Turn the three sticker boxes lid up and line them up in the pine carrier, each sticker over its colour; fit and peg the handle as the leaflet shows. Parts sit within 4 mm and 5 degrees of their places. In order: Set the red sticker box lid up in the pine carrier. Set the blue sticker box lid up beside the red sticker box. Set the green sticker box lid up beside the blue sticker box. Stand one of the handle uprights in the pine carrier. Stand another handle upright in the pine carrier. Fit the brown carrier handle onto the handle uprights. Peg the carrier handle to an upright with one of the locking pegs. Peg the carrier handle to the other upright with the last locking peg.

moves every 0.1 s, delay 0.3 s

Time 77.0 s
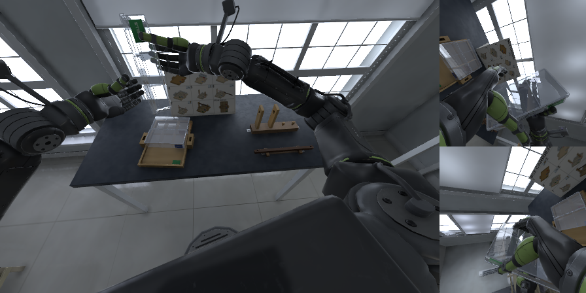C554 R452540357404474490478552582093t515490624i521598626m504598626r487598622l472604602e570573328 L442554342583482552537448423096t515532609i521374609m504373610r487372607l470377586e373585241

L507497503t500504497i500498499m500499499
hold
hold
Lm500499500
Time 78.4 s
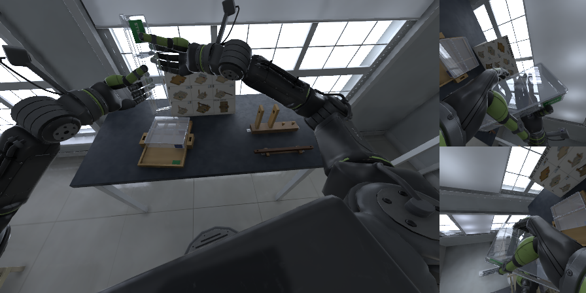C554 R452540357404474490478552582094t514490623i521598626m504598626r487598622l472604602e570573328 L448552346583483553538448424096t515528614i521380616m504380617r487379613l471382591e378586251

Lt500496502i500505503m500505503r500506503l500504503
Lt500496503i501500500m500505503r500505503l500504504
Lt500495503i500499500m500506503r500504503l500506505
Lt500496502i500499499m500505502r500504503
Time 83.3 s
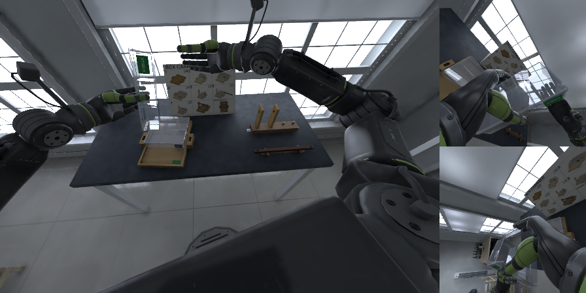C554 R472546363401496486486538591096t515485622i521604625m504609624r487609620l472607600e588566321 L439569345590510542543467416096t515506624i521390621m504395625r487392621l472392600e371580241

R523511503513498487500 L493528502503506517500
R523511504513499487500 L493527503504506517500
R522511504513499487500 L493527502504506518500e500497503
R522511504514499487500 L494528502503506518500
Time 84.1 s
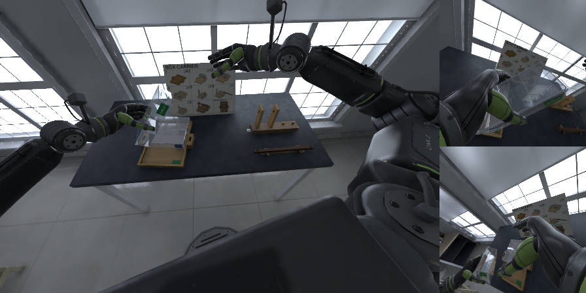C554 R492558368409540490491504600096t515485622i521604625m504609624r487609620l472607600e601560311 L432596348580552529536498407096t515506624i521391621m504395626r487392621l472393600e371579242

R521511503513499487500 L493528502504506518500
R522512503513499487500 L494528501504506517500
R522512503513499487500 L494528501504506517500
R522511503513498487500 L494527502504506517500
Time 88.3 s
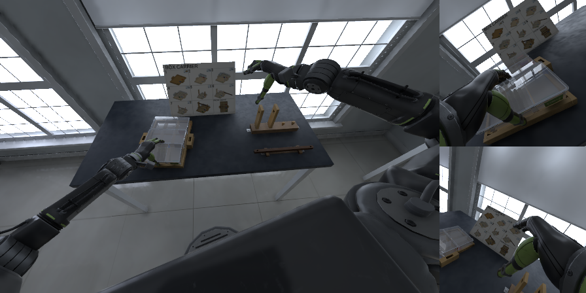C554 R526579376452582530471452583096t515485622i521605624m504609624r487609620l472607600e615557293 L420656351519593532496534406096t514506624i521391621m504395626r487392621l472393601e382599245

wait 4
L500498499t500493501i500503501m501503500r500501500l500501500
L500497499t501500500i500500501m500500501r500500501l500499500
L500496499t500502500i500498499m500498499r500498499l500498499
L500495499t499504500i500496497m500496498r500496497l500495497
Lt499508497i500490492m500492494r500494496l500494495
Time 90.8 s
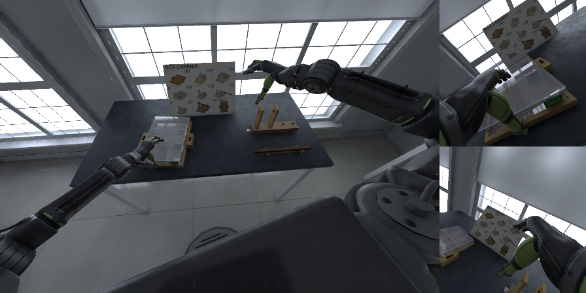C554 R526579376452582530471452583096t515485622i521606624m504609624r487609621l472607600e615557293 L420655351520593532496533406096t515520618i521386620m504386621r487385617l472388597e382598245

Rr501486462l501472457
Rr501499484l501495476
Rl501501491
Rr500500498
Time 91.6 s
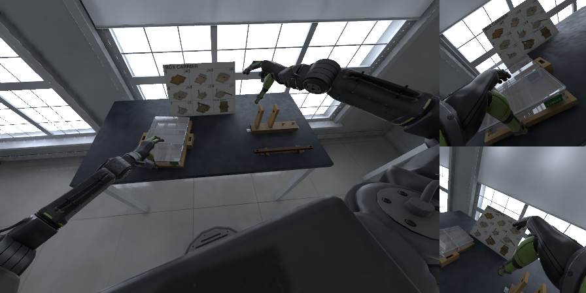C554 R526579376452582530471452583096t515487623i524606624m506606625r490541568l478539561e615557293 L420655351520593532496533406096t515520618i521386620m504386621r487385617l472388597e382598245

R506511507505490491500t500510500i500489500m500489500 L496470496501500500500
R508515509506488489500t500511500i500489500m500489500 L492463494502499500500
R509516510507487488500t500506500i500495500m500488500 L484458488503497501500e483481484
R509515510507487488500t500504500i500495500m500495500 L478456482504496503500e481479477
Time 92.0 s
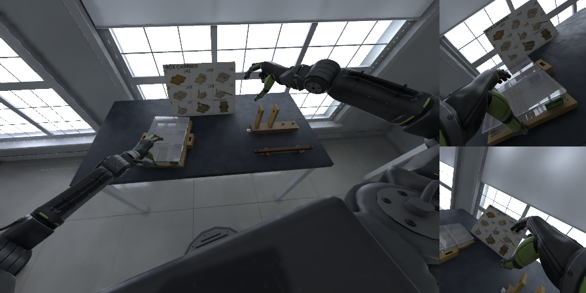C554 R527581377454584530464451580074t515503625i524590626m506594626r490540566l479539560e615557293 L419650351520593532496533406096t515520618i521386620m504386621r487385617l472388597e380596245

R509515509507487488500t500503500i500497500m500495500 L474455479505495504500
R509516509507487488500m500497500 L473456479505495503500
R509516509507486488500t500500499m500498500 L473456479505495503500
R509516510507486488500t500509499i500495499m500495499r500500498l500500498e494503509 L473456480505495503500
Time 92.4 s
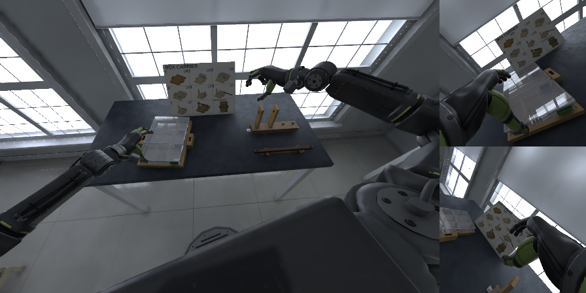C554 R531588382463588530442453567055t515512625i524581626m506582626r490540566l479539560e613558295 L413633346516592537499537407096t515520618i521386620m504386621r487385617l472388597e373588238

R509516510507487488500t500501500i500499500m500499500r500499500l500500499 L473456480505495503500
R509515510508487488500i500501500 L473455480505495503500
R509516509507487488500r500500501l500500501 L473455479505495504500
R510516509507487488500 L473456479505495504500
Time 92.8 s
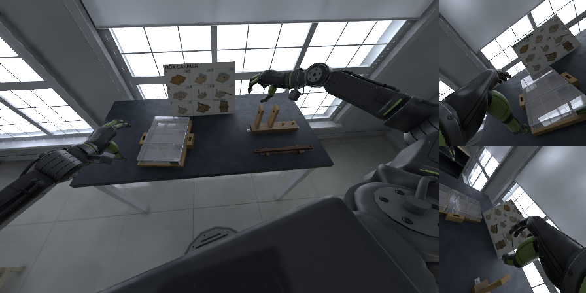C554 R536596386473591532423459549047t515515624i524577625m506578625r490540566l479539560e611560299 L401614338508589545504545411096t515520618i521386620m504386621r487385617l472388597e367579225

R510517509507487488500 L473456480505495503500
R510516510507487488500 L475458481505495503500
R509516510507487488500 L480466484504496503500
R509517509507487488500 L485476488503497502500
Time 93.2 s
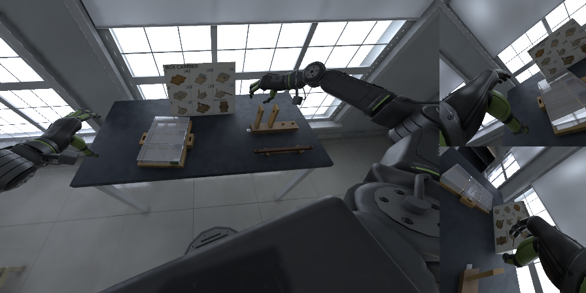C554 R540603391482591537409471528048t515515625i524578625m506578626r490540566l479539560e607563304 L390595330499586552508552415096t515520618i521386620m504386621r487385617l472388597e364568213

R510517509507487488500 L492487494
R510515509506488489500
R508512508505490491500
R505508505504493494500
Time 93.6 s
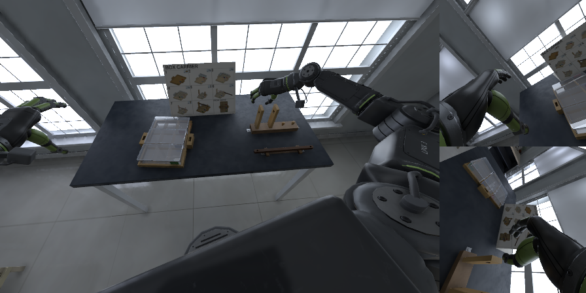C554 R545611396490589544401486507048t515515625i524578625m506578626r490540566l479539560e603566308 L380580324492582557511557419096t515520618i521386620m504386621r487385617l472388597e364560204

R503503501502497497500
R501500499
hold
hold
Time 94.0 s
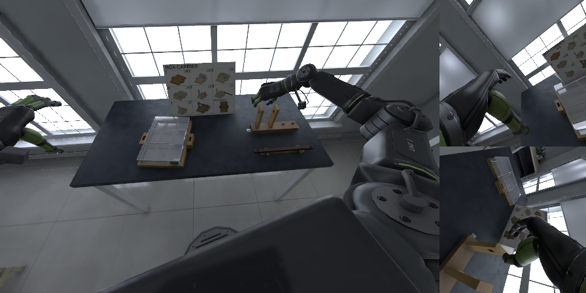C554 R548617400495587549400499492048t515515625i524578625m506578626r490540566l479539560e599568311 L380579323492582557511557419096t515520618i521386620m504386621r487385617l472388597e364559203

L500499499
hold
hold
hold
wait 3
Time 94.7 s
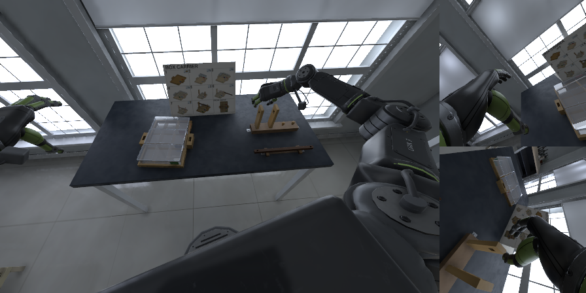C554 R548617400496587550400500491048t515515625i524578625m506578626r490540566l479539560e599568312 L380579323492582557511557419096t515520618i521386620m504386621r487385617l472388597e364559203

R501499499
L501500499
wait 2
R502506502t500503500i500498500m500497500
R504513504t500506500i500495500m500494500
R503516504i500495500 L500499499
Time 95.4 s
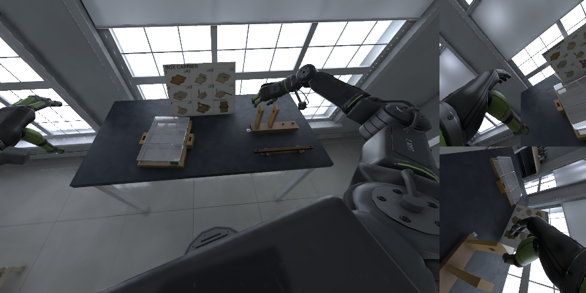C554 R549617400496587550400500491048t515515625i524578625m506578626r490540566l479539560e599568312 L380579323492582557511557419096t515520618i521386620m504386621r487385617l472388597e364559203

R503515504501500500500t500505500i500495500m500494500
R501514503t500505500i500495500m500494500e495503504
R501512502i500495500m500494500
R500506501t500505500i500495500m500494500
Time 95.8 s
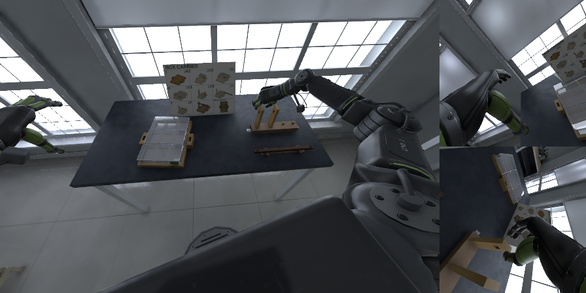C554 R550623402496587550400500491038t515520625i524573625m506573626r490540566l479539560e597570313 L380579323492582557511557419096t515520618i521386620m504386621r487385617l472388597e364559203

R500501499t500505500i500495500m500494500
Rt500505500i500495500m500494500
Rt500505500i500495500m500494500
Rt500505500i500495500m500494500
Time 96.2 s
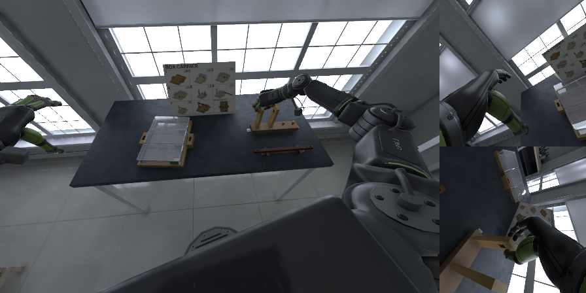C554 R550627403496586550400500491025t515526625i524567625m506565626r490540566l479539560e596571314 L380579323492582557511557419096t515520618i521386620m504386621r487385617l472388597e364559203

Rt500505500i500495500m500494500
Rt500501500i500495500m500499500
Ri500494500m500499499
Ri500494500
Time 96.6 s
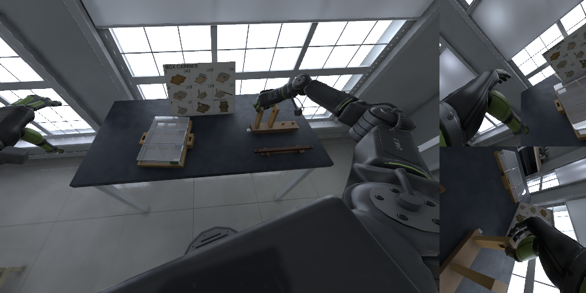C554 R550627403496586550400500491013t516531625i524561626m506558626r490540566l479539560e596571314 L380579323492582557511557419096t515520618i521386620m504386621r487385617l472388597e364559203

Rt500508498i500498499m500495498
Rt501517495i499496498m499492497r500500497l500501498
Rt502525491i498493496m499490495l501500497
R500498499t502524491i498490496m499489495r500500497l501500497
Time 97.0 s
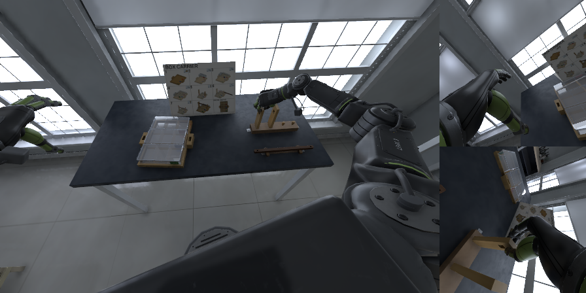C554 R550627403496586550400500491012t515530625i524556626m506557626r490540566l479539560e596571314 L380579323492582557511557419096t515520618i521386620m504386621r487385617l472388597e364559203

R500492499r500500497l501501497
R500485499t502522492i498489496r500500497l501500498
R500478499r500500497l500500498
R499475499m499488494r500500497l500500498
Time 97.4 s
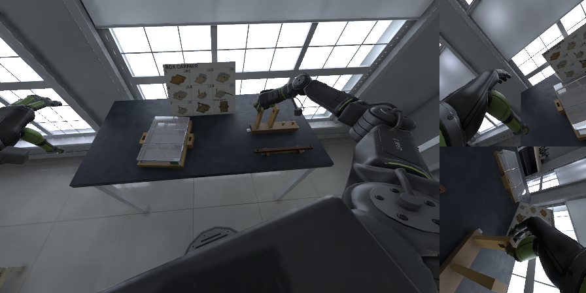C554 R550626403496586550400500491008t516533624i524557626m506557626r490540562l479540556e596571313 L380579323492582557511557419096t515520618i521386620m504386621r487385617l472388597e364559203

R489477496
R477482493500501500500r500501497l500501498
R463488489500502500500
R452493486
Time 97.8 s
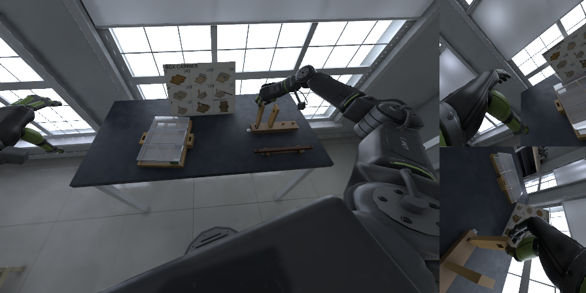C554 R549618403496586550400500491009t516533624i524557625m506557626r490540559l479540554e597569313 L380579323492582557511557419096t515520618i521386620m504386621r487385617l472388597e364559203

R447496484500501500500r500501499l500501499e490497509
R448496485500502500500e487496511
R448496485500502500500e484498512
R448496485500502500500r499501499e481497514
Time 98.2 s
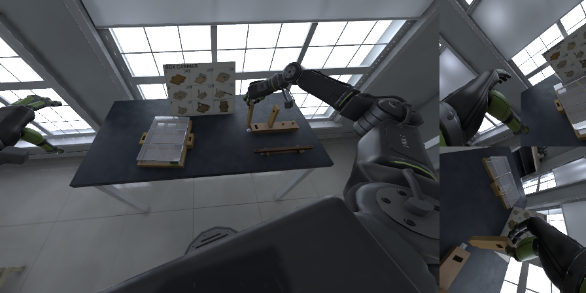C554 R529614398497586550400500494008t516533624i524557625m506556626r490541557l478541552e595567315 L380579323492582557511557419096t515520618i521386620m504386621r487385617l472388597e364559203

R448496484500502500500
R449495484
R448495485500502500500
R449496485
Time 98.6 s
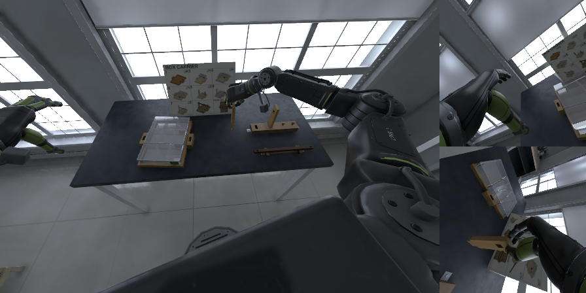C554 R510613393499586550400501496008t516533624i524557625m506556626r490542556l478542551e590566320 L380579323492582557511557419096t515520618i521386620m504386621r487385617l472388597e364559203

R449497484500502501500
R449496485500502501500
R448495485500502500500
R450496485i497488495m500489495r500501500e457498511
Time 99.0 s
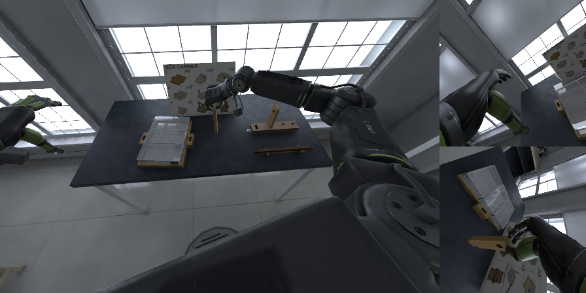C554 R487612386500587550400501499008t516533624i524557625m506556626r490542556l478542551e578566327 L380579323492582557511557419096t515520618i521386620m504386621r487385617l472388597e365559203

R454498486501501500500e460497508
R461502488501502501500
R474509492
R486514495
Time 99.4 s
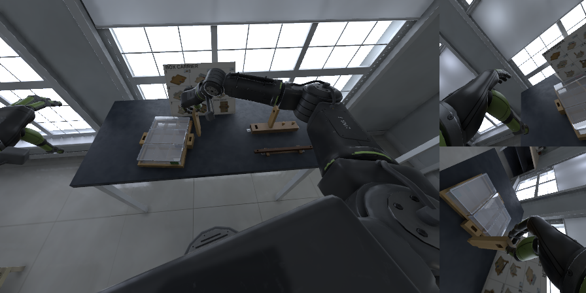C554 R465611380501587550400501501008t516533624i524557625m507557626r490542556l478542551e561566332 L380579323492582557511557419096t515520618i521386620m504386621r487385617l472388597e365559203

R495510497500500500500
hold
hold
hold
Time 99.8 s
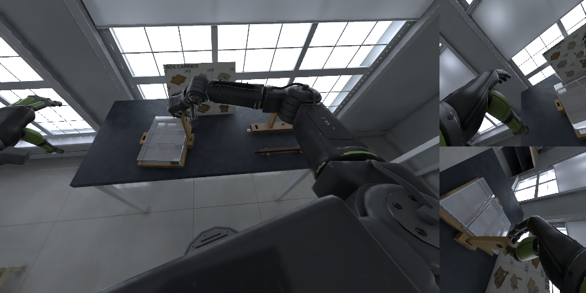C554 R454615378502587550400500503008t516533624i524557625m507557626r490543556l478542551e550568333 L380579323492582557511557419096t515520618i521386620m504386621r487385617l472388597e365559203

hold
hold
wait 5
R502499500
hold
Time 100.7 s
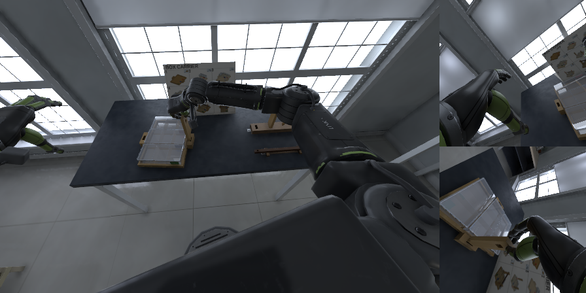C554 R454616378502586550400500503008t516533624i524557625m507557626r490543556l478542551e549569333 L380579323492582557511557419096t515520618i521386620m504386621r487385617l472388597e365559203

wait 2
R505500501501499502500
R508501503502498504500
R507502502
R503503500500499502500
R501504499
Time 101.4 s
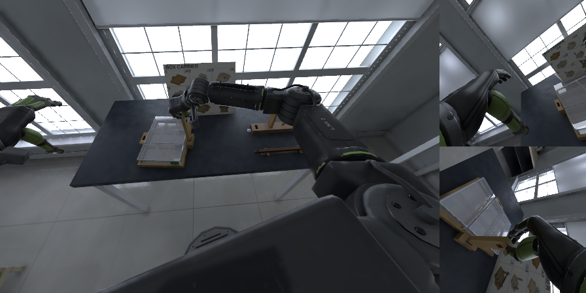C554 R456616379499586551400498501008t516533624i524557625m507557626r490543556l478542551e552570332 L380579323492582557511557419096t515520618i521386620m504386621r487385617l472388597e365559203

R501505499
R501506499
R501506499
hold
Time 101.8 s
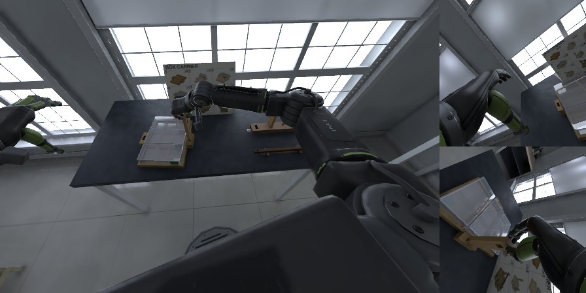C554 R456618379497586551400496501008t516533624i524557625m507557626r490543556l478542551e553571332 L380579323492582557511557419096t515520618i521386620m504386621r487385617l472388597e365559203

R502500499
hold
hold
hold
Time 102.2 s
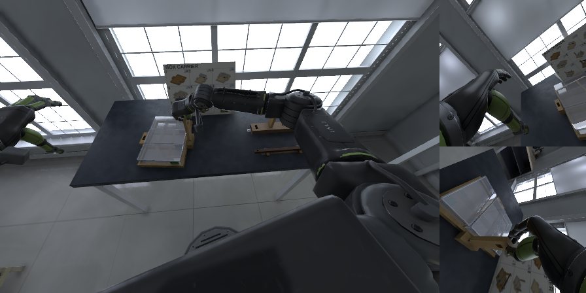C554 R456620379497586551400496501008t516533624i524557625m507557626r490543556l478542551e553572332 L380579323492582557511557419096t515520618i521386620m504386621r487385617l472388597e365559203

R501504499t504532486i497484493m498484491
R501510499t505537482i496481491m498481489
R501513499t505538481i495480491m497480489
R501512500i494481491
R501511499t504539480m500483491
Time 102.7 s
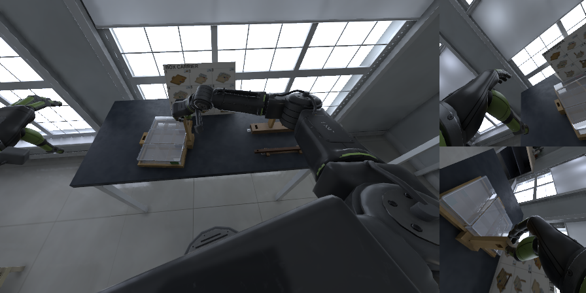C554 R456622379497586551400496500008t516533624i525556625m509556626r490543556l478542551e553573332 L380579323492582557511557419096t515520618i521386620m504386621r487385617l472388597e365559203

R503513498
hold
hold
R503508499i493483492m500483490
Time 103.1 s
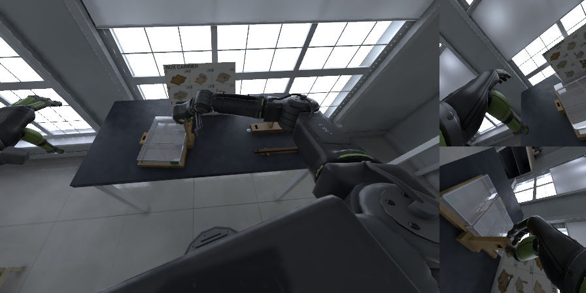C554 R455625379496585553400495500007t517533625i527555625m505554624r490543556l478542551e552575332 L380579323492582557511557419096t515520618i521386620m504386621r487385617l472388597e365559203

R503504499
R503500499
R503498498
R503498498
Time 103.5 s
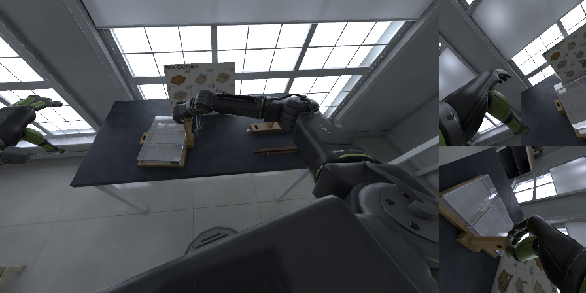C554 R455624380496585552400495500007t517533624i525556625m506554624r490543556l478542551e552575332 L380579324492582557511557419096t515520618i521386620m504386621r487385617l472388597e365559204

hold
Rt502539481m498481490
hold
hold
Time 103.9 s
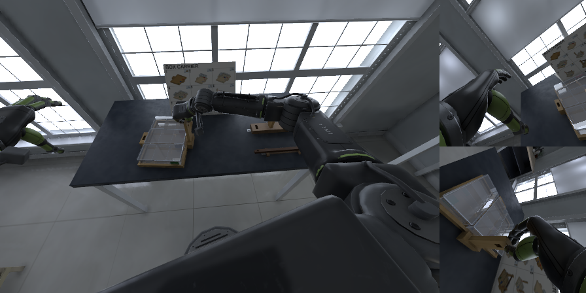C554 R456624379496586552400496500007t518534624i523556625m507555625r490543556l478542551e553574331 L380579323492582557511557419096t515520618i521386620m504386621r487385617l472388597e365559203

hold
hold
Rt501538480m499481489
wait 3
R502502499
R502506499
R502510499
R503514499
R503514499t501538480i497483492
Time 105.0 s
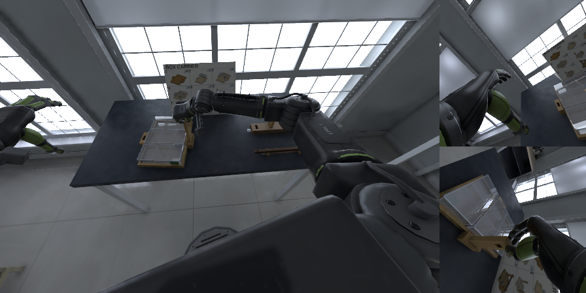C554 R456624379496585552400495500007t517534625i523557625m505555625r490543556l478542551e553575331 L380579323492582557511557419096t515520618i521386620m504386621r487385617l472388597e365559203

Rt504539480i497482492m500482491
R503508499
R503503499
R503499500
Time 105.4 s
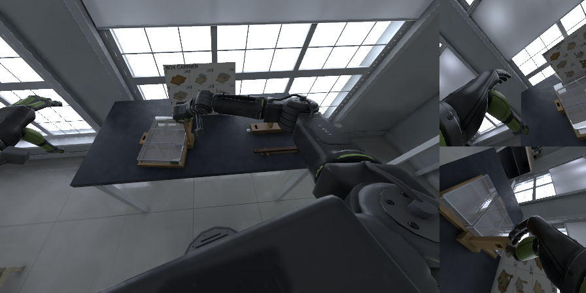C554 R455625380495585553400494500007t516534625i522556625m505555624r490543556l478542551e552576332 L380579324492582557511558419096t515520618i521386620m504386621r487385617l472388597e364559204

R503496500
hold
hold
hold
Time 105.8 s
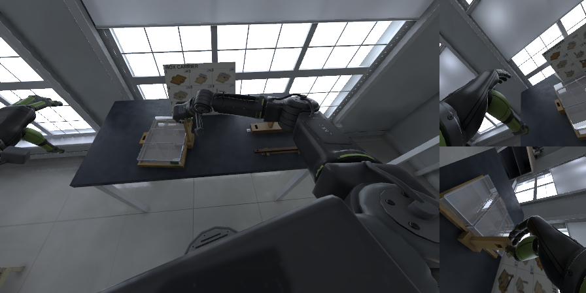C554 R455624379496585552400496500007t516534625i522556625m504555625r490543556l478542551e552575331 L380580323492582557511557419096t515520618i521386620m504386621r487385617l472388597e365559203

Ri497480491m500481489
hold
R502497499
hold
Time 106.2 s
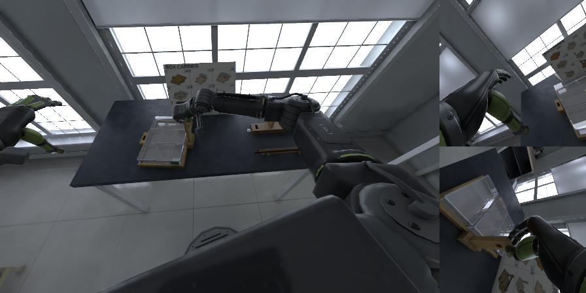C554 R456624379496586551400496500007t517534625i523557625m504555625r490543556l478542551e553575331 L380579323492582557511557419096t515520618i521386620m504386621r487385617l472388597e365559203

R502498497500500499500t499527489i493487494m498488494
Rt499507498i498497499m499497499
R502498498t500498500i501501500m500501500
Rt500496500i502503500m501504500
Rt500494500i501506500m501508500r500500501l500500501
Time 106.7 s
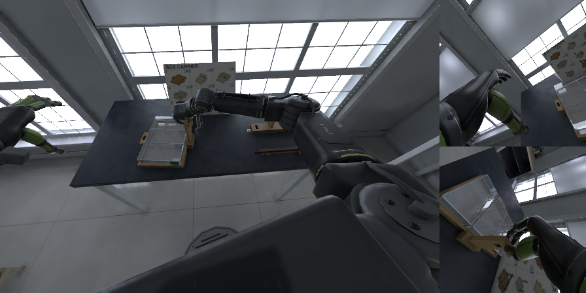C554 R456624379497585552400496501007t519533625i528556625m507555625r490543556l478542551e553575331 L380579323492582557511557419096t515520618i521386620m504386621r487385617l472388597e365559202

Rt498484499i499518499m500518499r500499502
Rt497485500i497521499m499521500r500498506l501498505
Ri498514499m499515500r500499504l500499503
Rt498496500i497504500m499506501l500499502
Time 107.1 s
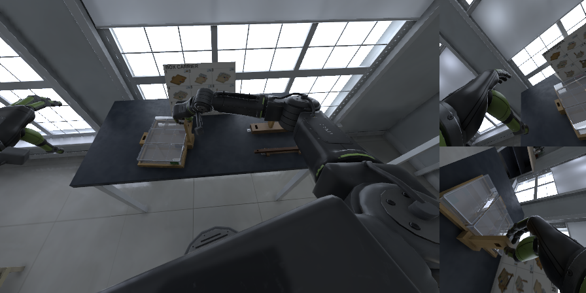C554 R456624379497586552400496501015t519529625i529561626m507559625r490543556l478542551e552574331 L380579323492582557511557419096t515520618i521386620m504386621r487385617l472388597e365559203

Rr500500502l501498503
Ri498499500
Rr500500502
R501497499i499500500r500500502l500500501
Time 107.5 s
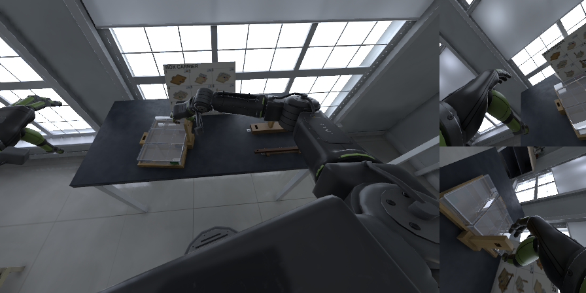C554 R456624379497586552400497500049t516515625i525579625m506579625r490541561l478540555e552574331 L380579323492582557511557419096t515520618i521386620m504386621r487385617l472388597e365559203

R501490499r500500502l500501501
R503483500r500500502e503489502
R509479501l500501501e508487502
R520480504r500499501e516488501
R537488507500499500500e531491497
